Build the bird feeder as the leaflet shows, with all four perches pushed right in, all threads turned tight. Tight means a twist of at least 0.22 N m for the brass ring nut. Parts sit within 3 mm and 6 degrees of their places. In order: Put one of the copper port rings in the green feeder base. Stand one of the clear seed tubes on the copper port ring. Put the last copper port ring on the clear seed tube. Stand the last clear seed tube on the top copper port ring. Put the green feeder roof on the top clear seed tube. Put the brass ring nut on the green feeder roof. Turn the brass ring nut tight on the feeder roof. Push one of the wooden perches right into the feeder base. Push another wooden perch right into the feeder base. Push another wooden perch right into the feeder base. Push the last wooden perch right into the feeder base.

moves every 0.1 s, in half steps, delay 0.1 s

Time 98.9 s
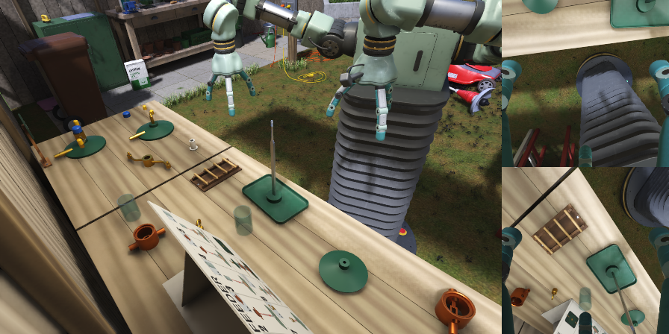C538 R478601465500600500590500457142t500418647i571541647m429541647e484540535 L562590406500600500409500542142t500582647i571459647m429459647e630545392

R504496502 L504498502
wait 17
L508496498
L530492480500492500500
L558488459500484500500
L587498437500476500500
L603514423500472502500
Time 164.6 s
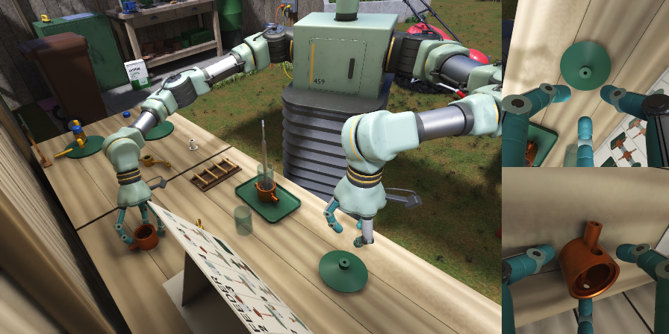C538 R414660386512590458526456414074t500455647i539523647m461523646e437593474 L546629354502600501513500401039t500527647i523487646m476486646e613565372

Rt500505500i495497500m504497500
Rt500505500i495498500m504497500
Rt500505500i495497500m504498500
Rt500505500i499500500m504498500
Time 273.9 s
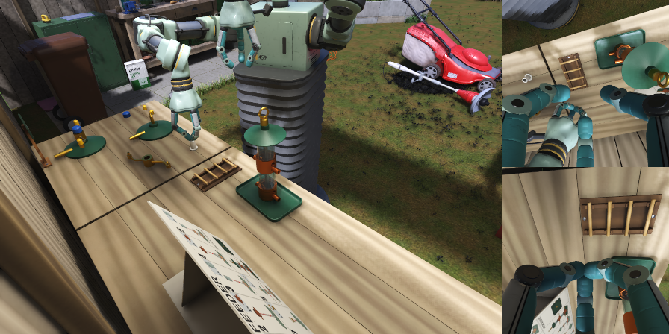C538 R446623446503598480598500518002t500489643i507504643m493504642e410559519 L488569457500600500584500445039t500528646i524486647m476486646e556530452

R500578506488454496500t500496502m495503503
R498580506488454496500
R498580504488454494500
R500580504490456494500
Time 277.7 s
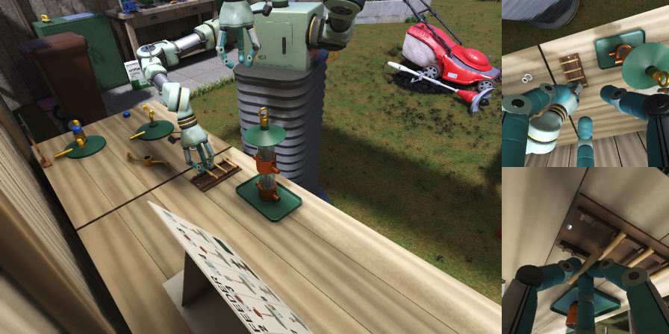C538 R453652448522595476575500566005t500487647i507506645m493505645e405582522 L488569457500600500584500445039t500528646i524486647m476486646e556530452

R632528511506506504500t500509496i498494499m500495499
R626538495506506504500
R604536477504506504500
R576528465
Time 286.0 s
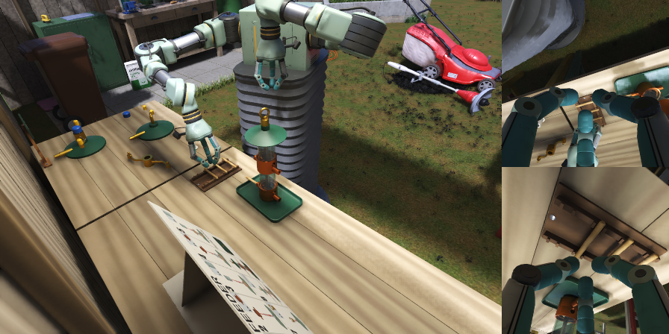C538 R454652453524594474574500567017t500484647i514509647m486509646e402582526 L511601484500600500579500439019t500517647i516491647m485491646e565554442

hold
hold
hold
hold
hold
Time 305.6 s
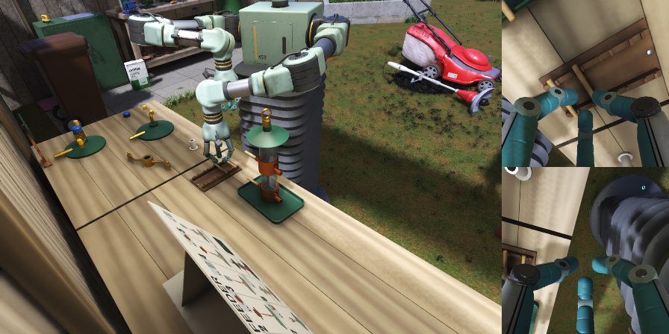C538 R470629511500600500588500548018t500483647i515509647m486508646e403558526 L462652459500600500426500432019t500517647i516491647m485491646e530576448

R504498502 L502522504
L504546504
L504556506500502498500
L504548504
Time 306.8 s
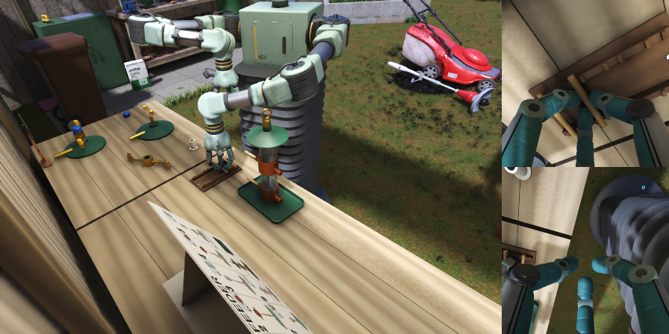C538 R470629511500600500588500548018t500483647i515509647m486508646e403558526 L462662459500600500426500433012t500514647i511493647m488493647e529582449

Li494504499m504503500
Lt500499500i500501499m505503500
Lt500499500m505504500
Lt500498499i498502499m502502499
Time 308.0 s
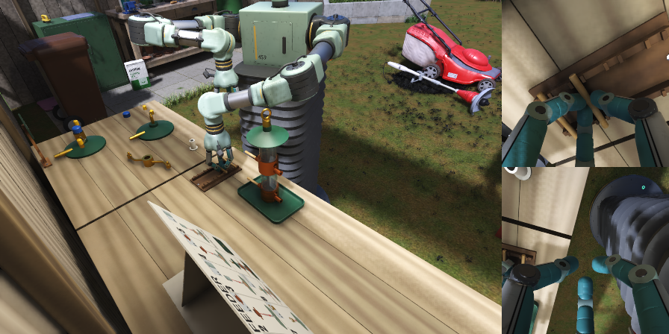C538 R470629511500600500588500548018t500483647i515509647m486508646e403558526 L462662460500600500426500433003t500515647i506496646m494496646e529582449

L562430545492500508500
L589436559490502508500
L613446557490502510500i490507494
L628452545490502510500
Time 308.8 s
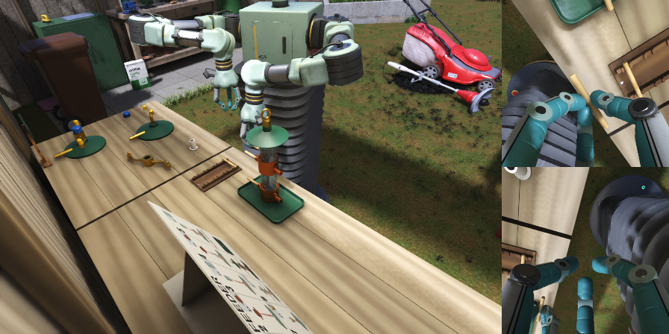C538 R470629511500600500588500548018t500483647i515509647m486508646e403558526 L495645470489599488426484435004t500515647i506496646m494496646e555570440

L632486453488502510500
L627494441488502510500
L619500427488502510500
L611504415488502510500
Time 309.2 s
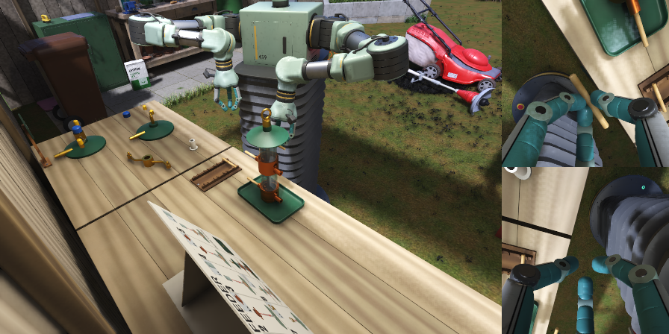C538 R470629511500600500588500548018t500483647i515509647m486508646e403558526 L517643462483597482426475437003t500515647i506496646m494496646e582568440

L599510403488502510500
L589514395488502510500
L573520385488502510500
L559524379488502512500e584518549
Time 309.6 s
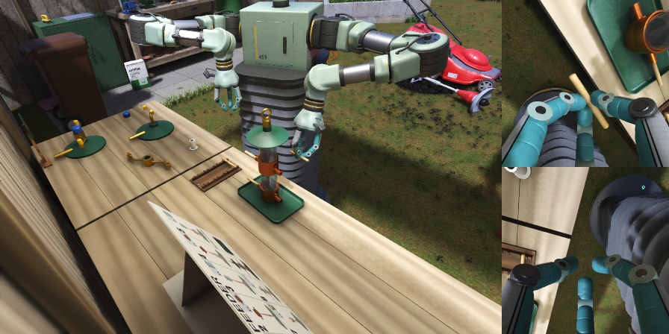C538 R471629511500600500588500548018t500483647i515509647m486508646e403558526 L533645445477594476427467440003t500515647i506496646m494496646e611570449

L539530372488502512500e548516528
L519534370486502512500e514516508
L491534372486502512500
L469538378486502512500
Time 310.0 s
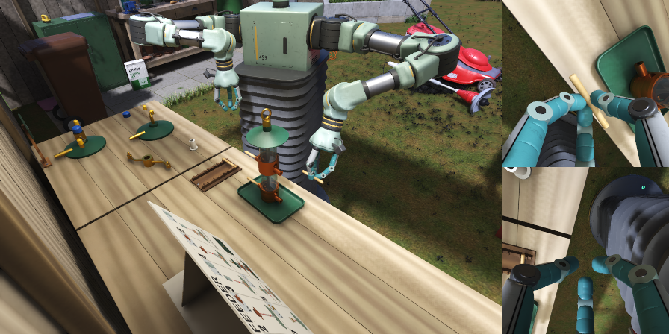C538 R471629510500600500588500548018t500483647i515509647m486508646e403558526 L539651423470591470429458444003t500515647i506496646m494496646e622573455

L443538387488502512500
L425538401488500512500
L423532437490500510500
L430524475
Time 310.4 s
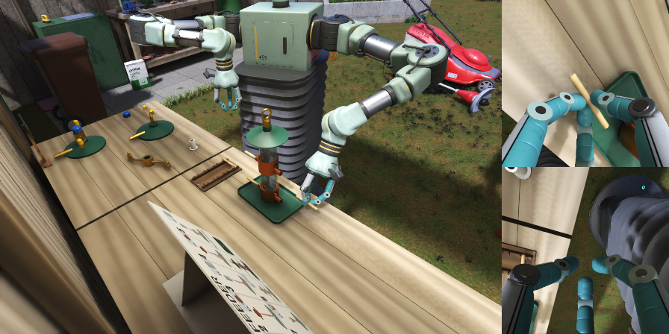C538 R470629510500600500588500548018t500483647i515509647m486508646e403558526 L530658403464586464431450448003t500515647i506496646m494496646e613578450

L454512500496500504500
hold
hold
hold
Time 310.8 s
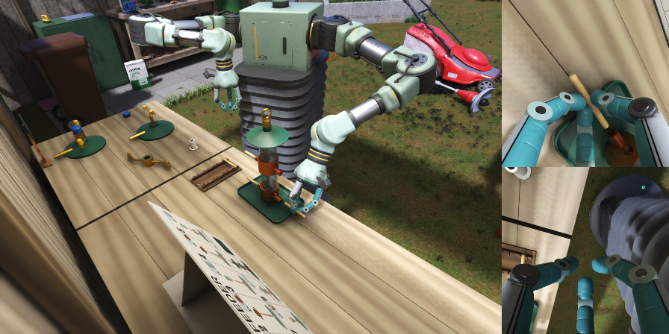C538 R470629511500600500588500548018t500483647i515509647m486508646e403558526 L523660402462585463433447449003t500515647i506496646m494496646e606582447

hold
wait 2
L498496504
L496496504
hold
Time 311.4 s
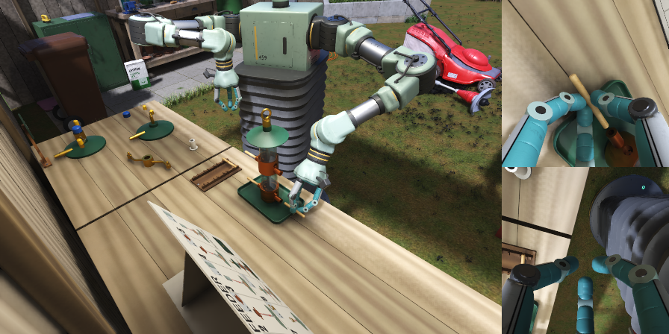C538 R470629510500600500588500548018t500483647i515509647m486508646e403558526 L523660402462585462433447449003t500515647i506496646m494496646e606582447

hold
hold
L494496510496500496500
L488496518494500494500
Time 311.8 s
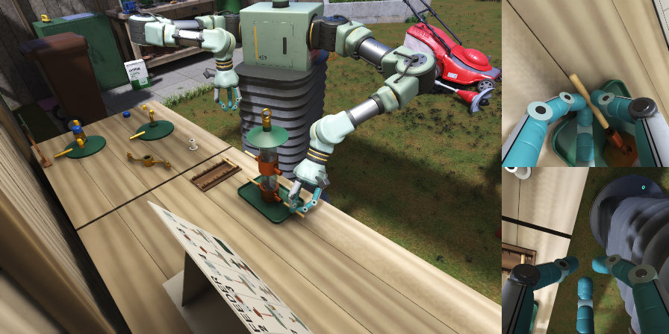C538 R470629510500600500588500548018t500483647i515509647m486508646e403558526 L522660402462585462433447449003t500515647i506496646m494496646e606582447

L484496522494500496500e480496492
L486496520
L488496516
L490496516
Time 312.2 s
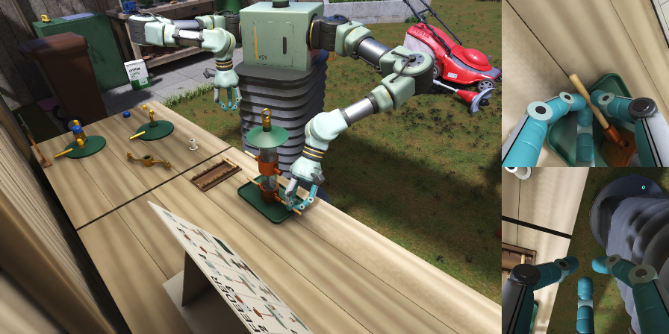C538 R470629510500600500588500548018t500483647i515509647m486508646e403558526 L520660404464584460432447450003t500515647i506496646m494496646e604582446

L492496512
hold
hold
hold
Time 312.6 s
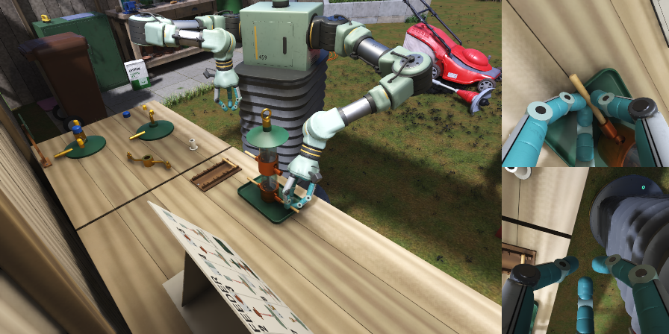C538 R470629510500600500588500548018t500483647i515509647m486508646e403558526 L519660406464584460431447450003t500515647i506496646m494496646e603582446

L496498508504500502500
L492500512506500506500
L490502514508500508500
L490502514508500508500
L492500512
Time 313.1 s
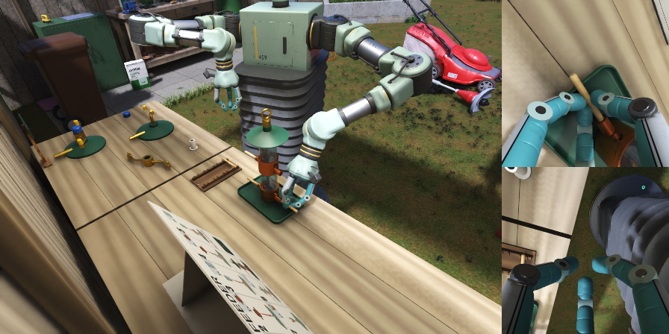C538 R470629510500600500588500548018t500483647i515509647m486508646e403558526 L518661407462584462433447449003t500515647i506496646m494496646e603582446

hold
hold
hold
hold
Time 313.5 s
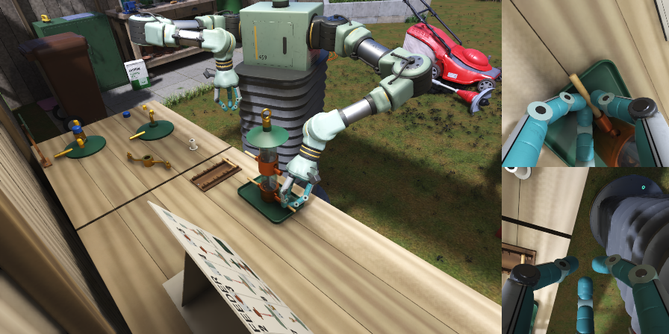C538 R470629510500600500588500548018t500483647i515509647m486508646e403558526 L517661408460584464434446447003t500515647i506496646m494496646e603583446

Lt500492497i492506495m508506495
Lt500496498i499502498m501502498
Lt500501499i506497500m494497500
Lt500502500i509496501m491496501
Lt500502500i509496501m492496501
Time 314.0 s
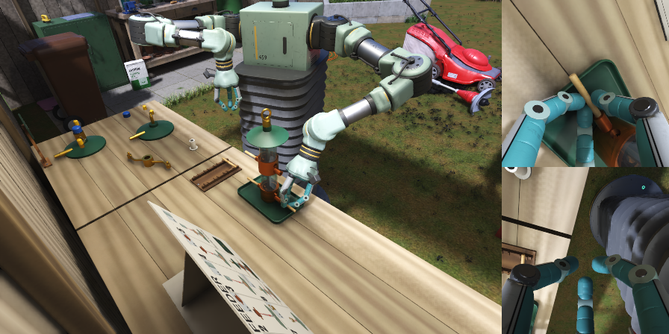C538 R470629510500600500588500548018t500483647i515509647m486508646e403558526 L517661408460584464434446447009t500516646i508494646m491494646e603583446

hold
L504490504i502499500m498499500
L512478504
L520472498502500500500
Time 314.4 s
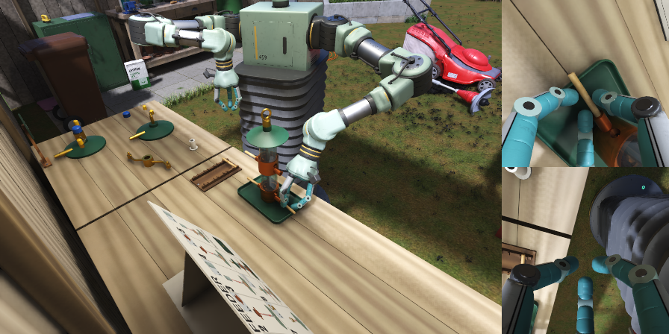C538 R470629510500600500588500548018t500483647i515509647m486508646e403558526 L517660408460584464434446447019t500518647i515491647m485491647e604583446

L528476488502500498500
L530486478508500490500
R500498502 L530494470516498480500
L526498468524498472500
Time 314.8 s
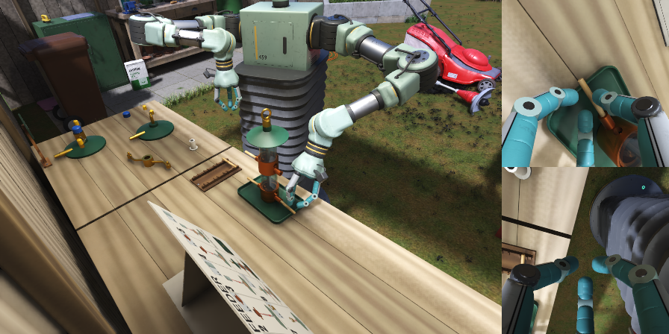C538 R471629511500600500588500548018t500483647i515509647m486508646e403558526 L522657406462586467433450446019t500518647i515491647m485491647e606580447

L522500468528500468500
L518508472528500468500
L514516476528500468500
L506520488526500470500
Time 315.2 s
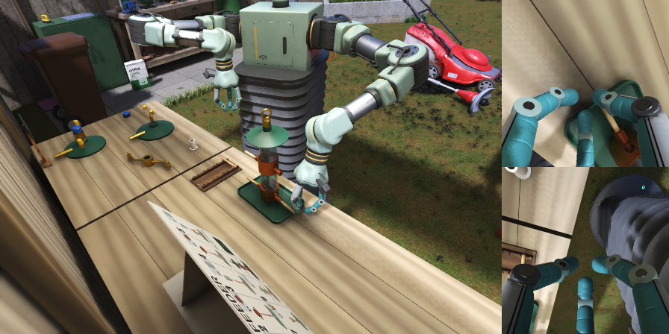C538 R470629510500600500588500548018t500483647i515509647m486508646e403558526 L526659401479596481426472439019t500518647i515491647m485491647e598575443

L496518502522500474500
L488510512516500480500
L488502516
L490494514
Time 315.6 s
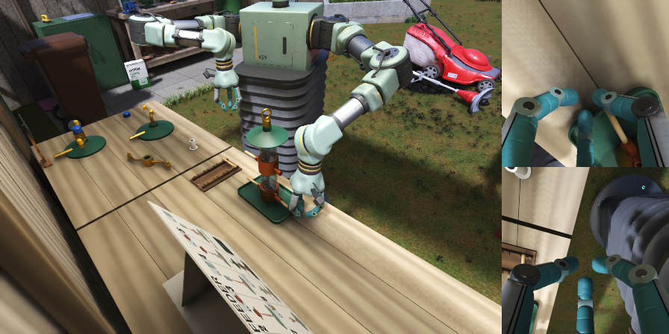C538 R470629510500600500588500548018t500483647i515509647m486508646e403558526 L526662400493600494423490437019t500518647i515491647m485491646e586575440

L490490514
L492490514
hold
Lt500499500m498500501
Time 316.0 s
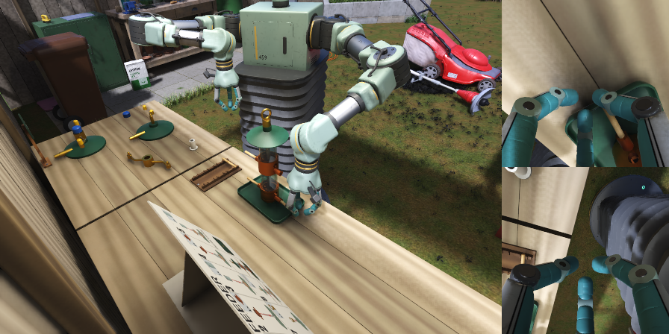C538 R471629510500600500587500548018t500483647i515509647m486508646e403558526 L525662402494600494423492436019t500518647i515491647m486491646e584574440

Lm499500501
hold
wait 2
L514474486
L532450476t500501500
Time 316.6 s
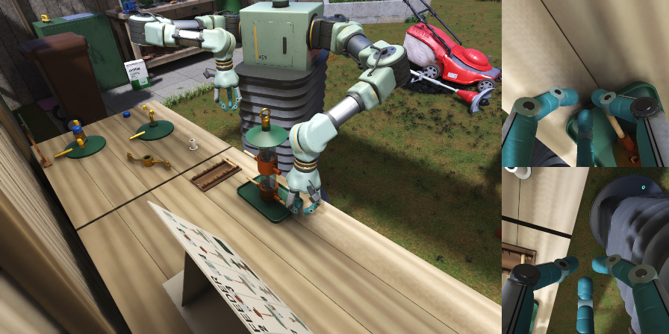C538 R470629510500600500588500548018t500483647i515509647m486508646e403558526 L525661402494600494423492437018t500517647i515491647m485492647e584574440

L556432497e548458510
L570432537502500500500e572448519
L575438577502498498500e590450527
L571444599
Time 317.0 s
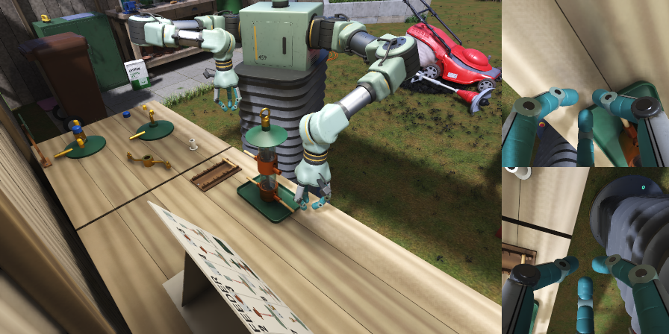C538 R470629510500600500588500548018t500483647i515509647m486508646e403558526 L532653402494600495423492437019t500518647i515491647m485492647e591568442

L557450613502498498500
L541454620
L519456626502498498500
L503460630
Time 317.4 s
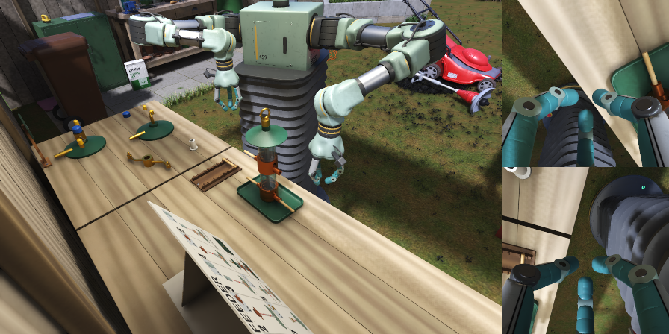C538 R471629511500600500588500548018t500483647i515509647m486508646e403558526 L543644419494600495424492436019t500518647i515491647m485492647e608562448

L485464630504498496500
L469470630
L453476626
L439482621504500498500e428484471
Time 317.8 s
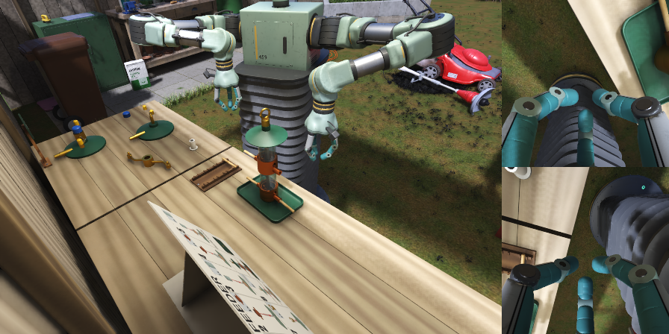C538 R471629510500600500588500548018t500483647i515509647m486508646e403558526 L542638440496600496424494435019t500518647i515491647m485492647e611559450

L427488613e402486465
L415492607504500498500e378486463
L403498597502498498500
L395504589502498498500
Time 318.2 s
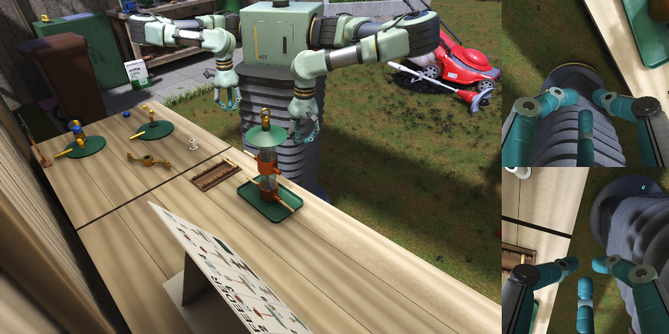C538 R470629510500600500588500548018t500483647i515509647m486508646e403558526 L530636459497600497424496435019t500518647i515491647m485492647e597556445

L387510577502498498500
L381516563
L378522547502498500500
L374526531502498500500
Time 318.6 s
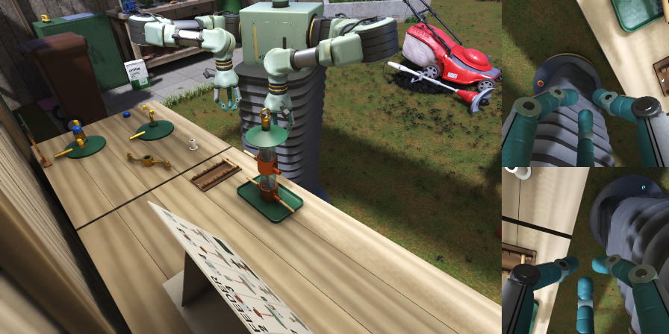C538 R470629510500600500588500548018t500483647i515509647m486508646e403558526 L512638472499600498425498434019t500518647i515491647m485492647e570557441

L374532513
L374536495502500500500
L380540475502500500500
L386542461502498500500
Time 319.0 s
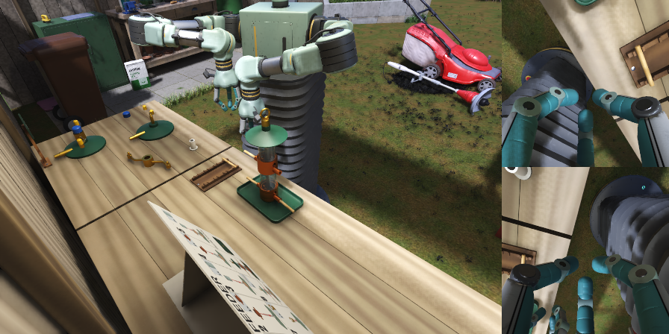C538 R470629511500600500588500548018t500483647i515509647m486508646e403558526 L490643476499600499425499433019t500518647i515491647m485492647e548563442

L404540453
L424534455
L454520470
L480508486
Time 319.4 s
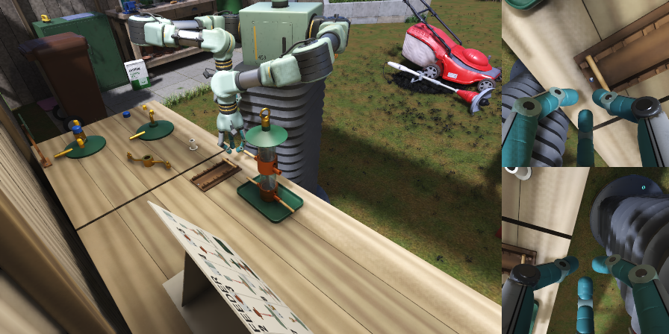C538 R470629511500600500588500548018t500483647i515509647m486508646e403558526 L473651468500600500426500433019t500518647i515491647m485492647e535569446

L496500496
L502498500500500500500
hold
hold
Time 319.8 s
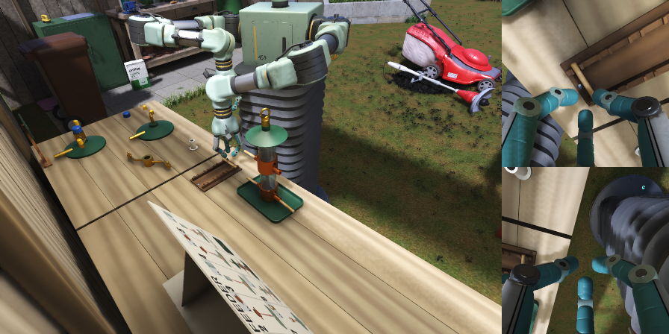C538 R470629511500600500588500548018t500483647i515509647m486508646e403558526 L470652466500600500426500433019t500518647i515491647m485492647e534570447

hold
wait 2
L506498500
hold
hold
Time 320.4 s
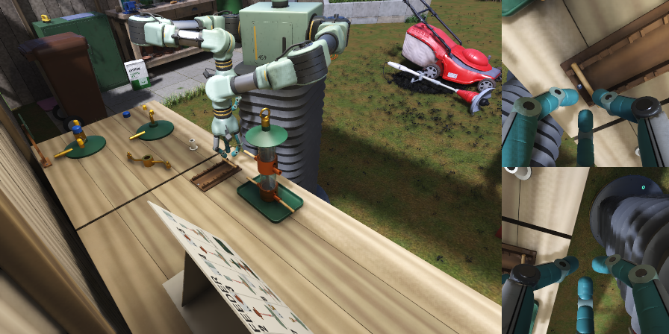C538 R470629511500600500588500548018t500483647i515509647m486508646e403558526 L470652466500600501426500433019t500518647i515491647m485492647e534570447

hold
L502498502
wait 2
L502522502
L504546504
L504556504498502500500
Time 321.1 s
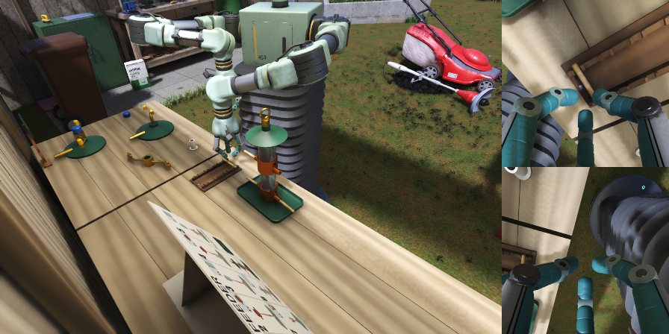C538 R470629511500600500588500548018t500483647i515509647m486508646e403558526 L470653466500600500426500433019t500518647i515491647m485492647e534571447

L504548502
L504528502
L502512502
L502502502
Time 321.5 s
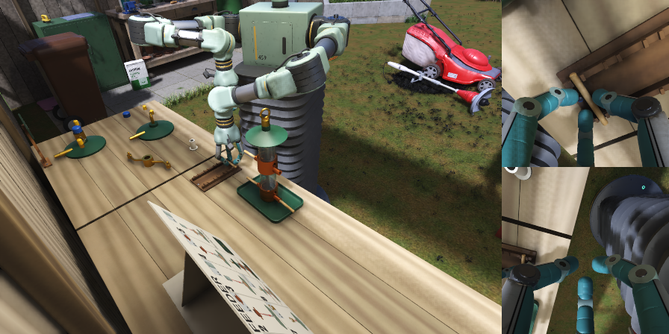C538 R470629511500600500588500548018t500483647i515509647m486508646e403558526 L470661466500600500425500433019t500518647i515491647m485492647e533576447

Lt500496500i497502500m505502500
Lt500495500i496502500m505503500
Lt500495500i496502500m505503499
Lt500500499i496503500m506503499
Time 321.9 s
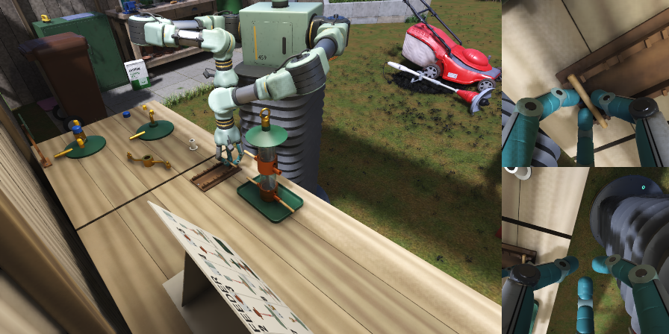C538 R470629511500600500588500548018t500483647i515509647m486508646e403558526 L470662467500600500425500433014t500515647i513492647m488493647e533577447

Lt500501499i496503500m501501499
Li495503500
Li495503500
Li499501499m500501500
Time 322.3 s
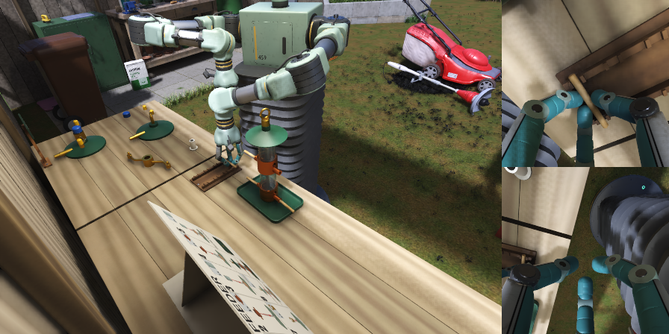C538 R470629511500600500588500548018t500483647i515509647m486508646e403558526 L470662467500600500425500433010t500516647i509494647m490494646e533577447

Lt500496498i496503497m505503498
Lt500492497i493505495m509505496
Lt500491496i491507494m510506494
Lt500491496m507506495
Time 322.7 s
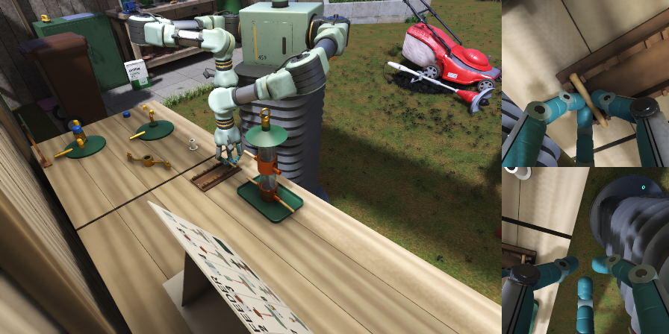C538 R470629511500600500588500548018t500483647i515509647m486508646e403558526 L470662467500600500425500433005t500515646i506495646m493495646e533577447

Lm508506495
hold
hold
L514464508498500504500
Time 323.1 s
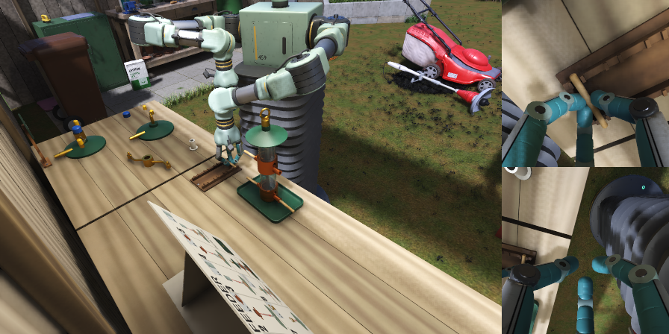C538 R470629511500600500588500548018t500483647i515509647m486508646e403558526 L470662467500600500425500433004t500515646i506496646m494495645e533577447

L530430514494500508500
L560404517488500516500
L586402513482500522500e594420473
L608410497480500528500
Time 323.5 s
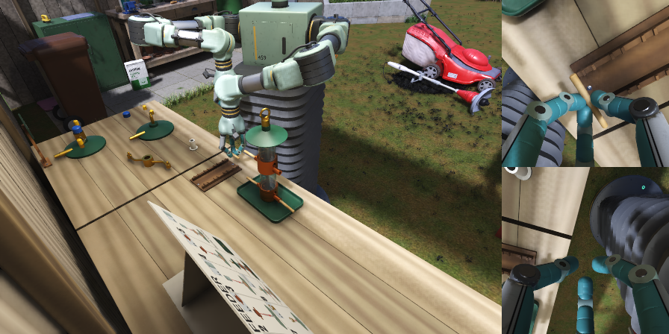C538 R470629511500600500588500548018t500483647i515509647m486508646e403558526 L476651468494600495426493434004t500515646i506496646m494495645e538570445

L618418479478502530500t500491496i493507495
L620428457478502528500
L617436443478502528500
L613446429478500528500
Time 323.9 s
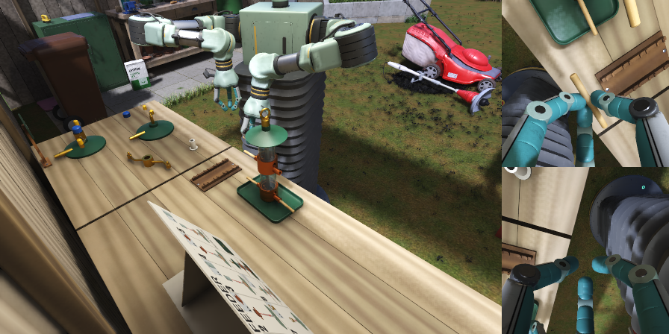C538 R470629511500600500588500548018t500483647i515509647m486508646e403558526 L494638463478596482428471437004t500515646i506496646m494496645e561559441

L609454419478500528500
L605460411478502528500e698514542
L601466403478502528500e697526558
L595472397478502530500i494507496e681538574
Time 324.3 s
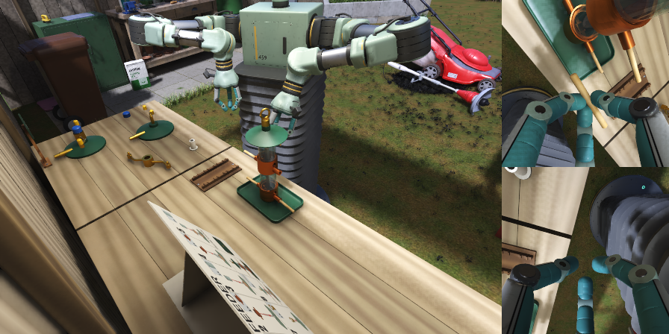C538 R470629510500600500588500548018t500483647i515509647m486508646e403558526 L512630449462588471434452442004t500515646i506496646m494496645e594558444

L589478391478500530500e659546580
L581484385478500528500
L573488379480500526500
L557500373486500518500m507507495
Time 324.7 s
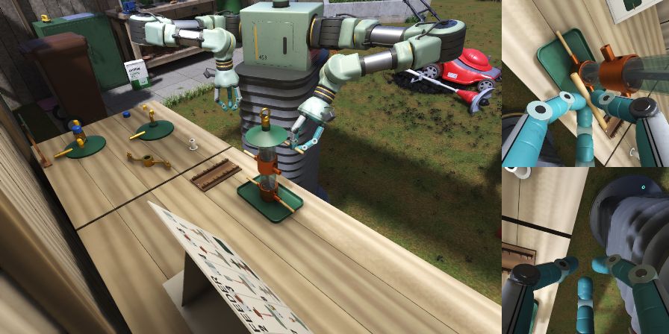C538 R471629510500600500588500548018t500483647i515509647m486508646e403558526 L526626430448576461444435449004t500515646i506496646m494496645e623565457

L539510368
L503524372
L471536388e431494447
L447538429e427500445
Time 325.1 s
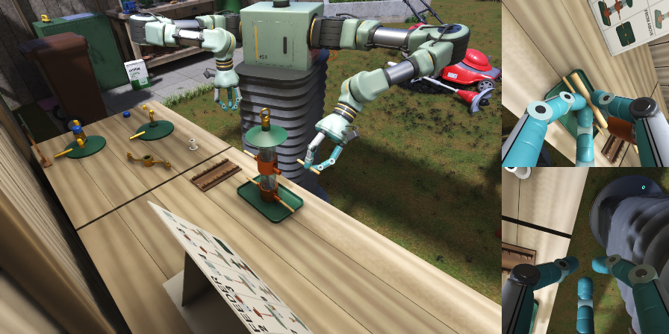C538 R471629510500600500588500548018t500483647i515509647m486508646e403558526 L532629408443571458447430452004t500515646i506496646m494496645e629569461

L442532473e436508455
L458518502e460512474
L478506510498498500500e478506486
Li495507497
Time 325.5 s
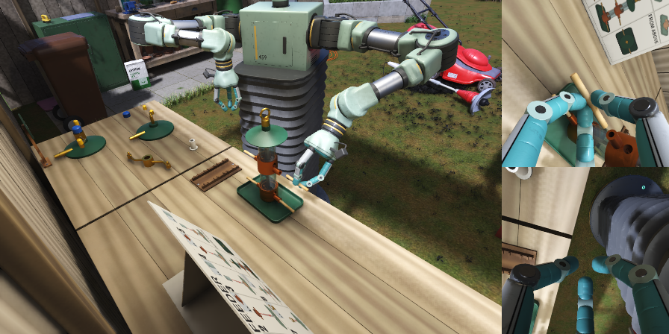C538 R470629510500600500588500548018t500483647i515509647m486508646e403558526 L523634401443571458447429452004t500515646i506496646m494496645e619569453

hold
hold
hold
hold
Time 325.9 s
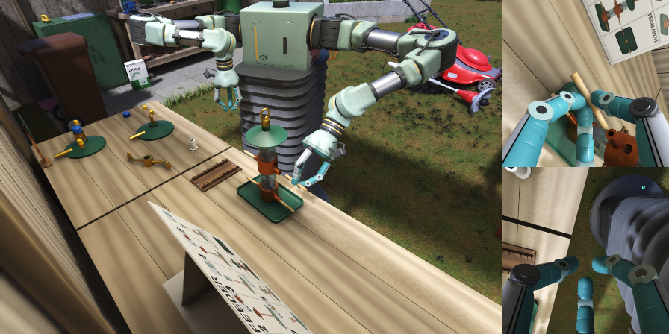C538 R471629510500600500587500548018t500483647i515509647m486508646e403558526 L523635402444571457448429452004t500515646i507497647m494496645e618570453

hold
L498496504
Li495506496m507508495
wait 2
L494498510500498498500
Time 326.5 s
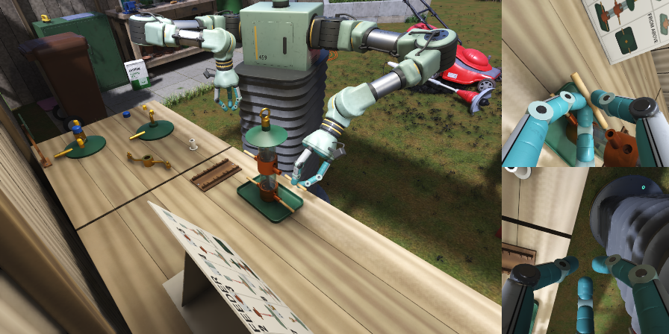C538 R470629510500600500588500548018t500483647i515509647m486508646e403558526 L523635402444571457448429452004t500515646i507497646m494496645e618570453

L490498518498494498500
L486498524
L484496524498492500500
L486494520
